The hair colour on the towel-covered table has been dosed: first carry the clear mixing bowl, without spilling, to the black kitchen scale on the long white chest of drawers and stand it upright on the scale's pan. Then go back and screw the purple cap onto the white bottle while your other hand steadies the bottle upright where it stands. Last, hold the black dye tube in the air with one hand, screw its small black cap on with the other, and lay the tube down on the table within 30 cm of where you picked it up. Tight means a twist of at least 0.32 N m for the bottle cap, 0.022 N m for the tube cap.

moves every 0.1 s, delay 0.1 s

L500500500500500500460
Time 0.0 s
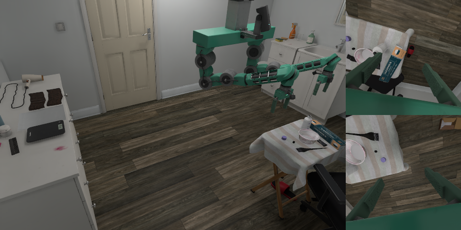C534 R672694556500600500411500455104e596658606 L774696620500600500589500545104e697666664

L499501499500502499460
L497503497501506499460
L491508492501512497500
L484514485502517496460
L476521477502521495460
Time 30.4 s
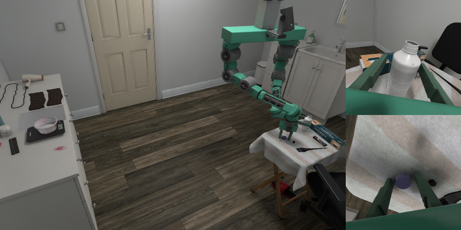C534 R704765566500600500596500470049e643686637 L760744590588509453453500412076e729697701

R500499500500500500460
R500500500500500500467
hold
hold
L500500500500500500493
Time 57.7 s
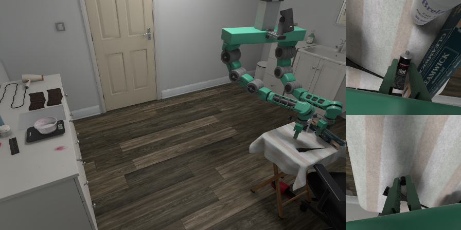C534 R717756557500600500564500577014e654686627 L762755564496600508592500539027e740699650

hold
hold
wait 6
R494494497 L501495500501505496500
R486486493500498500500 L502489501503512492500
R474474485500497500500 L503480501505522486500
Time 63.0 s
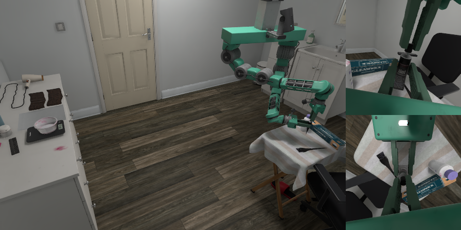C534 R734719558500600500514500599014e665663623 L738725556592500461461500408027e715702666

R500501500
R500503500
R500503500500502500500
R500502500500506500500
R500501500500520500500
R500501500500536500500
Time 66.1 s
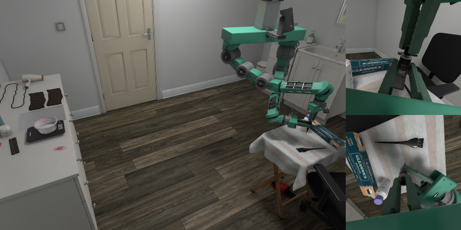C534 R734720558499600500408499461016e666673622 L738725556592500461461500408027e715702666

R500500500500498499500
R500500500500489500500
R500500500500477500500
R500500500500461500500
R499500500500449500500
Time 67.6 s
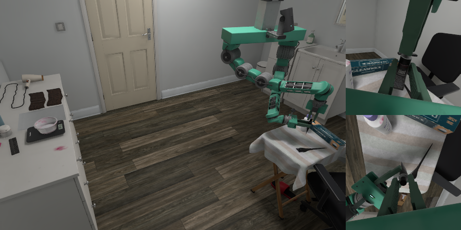C534 R734720558500600500580500440023e665671622 L738725556592500461461500408027e715702666

R500500500500480500500
hold
hold
hold
hold
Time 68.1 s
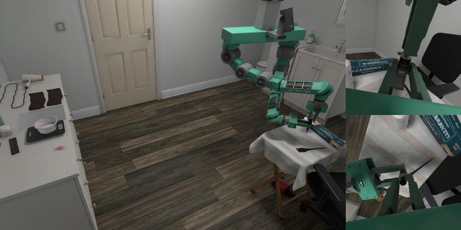C534 R734720558500600500595500469019e665670622 L738725556592500461461500408027e715702666

R500500500500502500500
R500500500500510500500
R500500500500520500500
R500500500500534500500
R500500500500545500500
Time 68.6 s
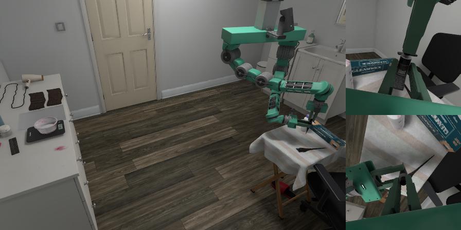C534 R734720558500600500590500457014e665670622 L738725556592500461461500408027e715702666

R500500500500552500500
R500500500500553500500
R500500500500554501500
R500500500500553501500
R500500500500554500500
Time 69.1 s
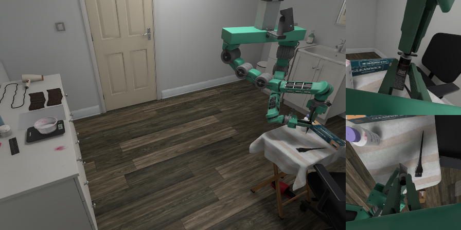C534 R733720558500600500528500404014e665672622 L738725556592500461461500408027e715702666

R500500500500554500500
R500501501500551500500
R500500500500547500500
R500500500500540500500
R500500500500534500500
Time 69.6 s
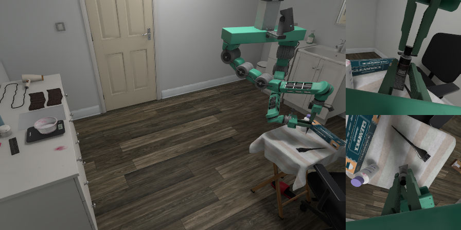C534 R734720558500600500444500417014e666673622 L738725556592500461461500408027e715702666

R500500500500530500500
R500500501500527500500
R500500501500522500500
R500500500500516500500
R500500500500509500500
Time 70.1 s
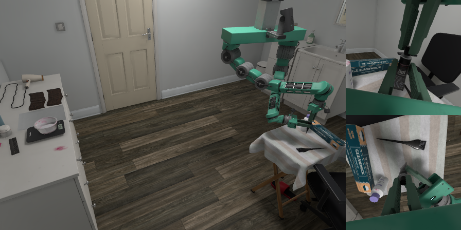C534 R734720558500600500411500454014e666674622 L738725556592500460460500408027e715702666

hold
R500500500500501500500
hold
hold
R500500500500500500510
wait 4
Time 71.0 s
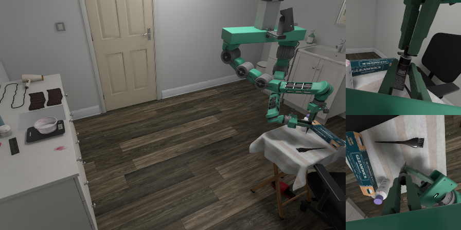C534 R734720558500600500408500461014e666674622 L738725556592500460460500408027e715702666

hold
hold
hold
R500497500
R500491500
R495484495
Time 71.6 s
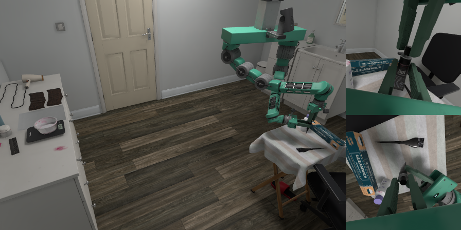C534 R733720558500600500408500461024e666674622 L738725556592500461461500408027e715702666

R487477487
R475476476 L501501500501499503500
R465477466e493495491 L501503501502496507500e499493496
R457482460e483489479 L504507502505492515500e498495495
R454482456e482484477 L507513505507488524500
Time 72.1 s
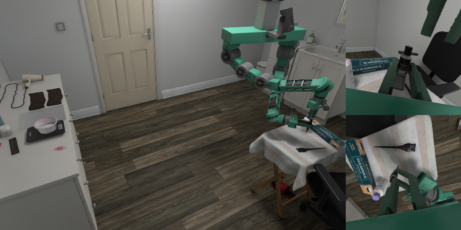C534 R725710551500600499408500461024e663671618 L738725557593504462462499407027e715701666

R454482456e488489486 L511518507508486532500e503483486
R456483457 L514523509508484536500
R463486465 L516526511507484537500
R472489473 L516529510505484538500
R484494485 L515531509503485538500
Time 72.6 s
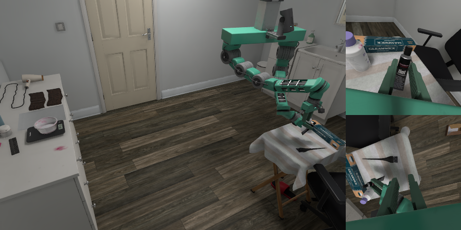C534 R703702530500600500408500461024e654664607 L744735560584553487486498401027e717695659

R494497494 L514533509501486538500
R499500499 L510534508499486538500
Re500493500 L505534505497487538500
L501533502497488534500
L499532501497491527500
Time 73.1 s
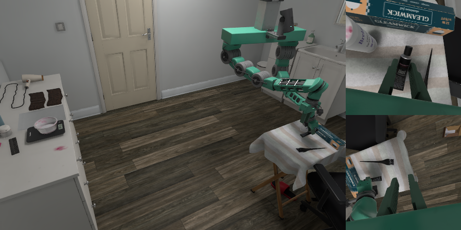C534 R699700526500600500408500461024e652661605 L749751564536593503511499401027e727695657

L498529501497494518500
L498525500498497509500
L498518500
L499511499
L500505500499500500500
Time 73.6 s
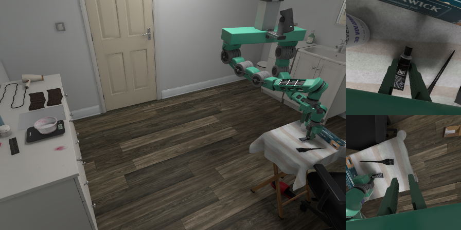C534 R699701526500600500408500461024e652661605 L749764564509600502521500402027e732699657

hold
hold
L500500500
hold
L500500500500500500519
hold
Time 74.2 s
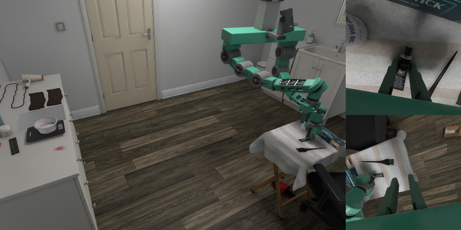C534 R699700526500600500408500461024e652661605 L749765564509600501521499402027e732700657

hold
hold
hold
hold
hold
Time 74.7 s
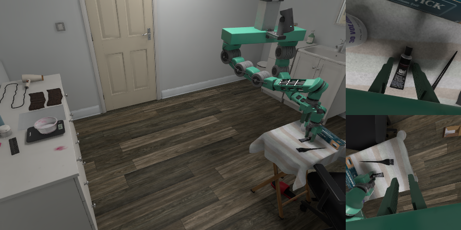C534 R699700526500600500408500461024e652661605 L749765564509600501521499402046e732700657

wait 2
L500496500
L500489500
L500474500
L500461500
L500450499
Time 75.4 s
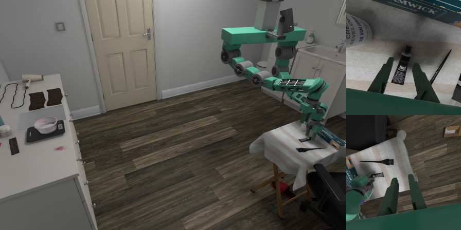C534 R699701526500600500408500461024e652661605 L749759564508600501521499402046e732699658

Re500501500 L500447499e501479495
L500455500
L500469500501500500500
L500486501
hold
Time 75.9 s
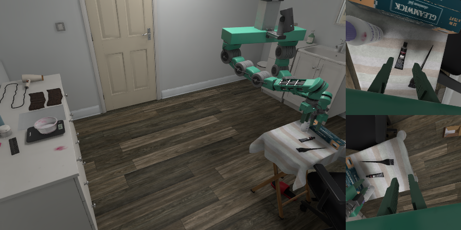C534 R699700526500600500408500461024e652661605 L749739564509600501521499402046e732691656

hold
hold
hold
hold
hold
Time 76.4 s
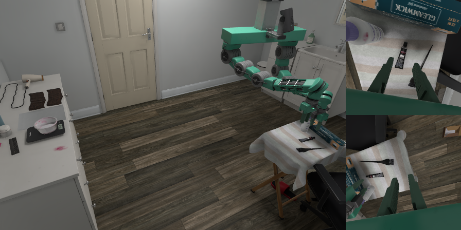C534 R699700526500600500408500461024e652661605 L749738564509600502521500402046e732690656

hold
hold
hold
hold
hold
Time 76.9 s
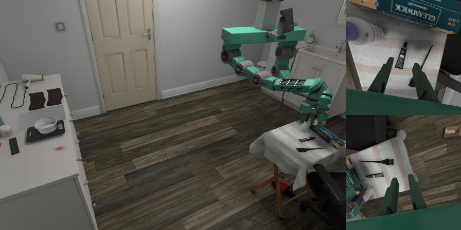C534 R699700526500600500408500461024e652661605 L749738564509600502521500402046e732690656

done
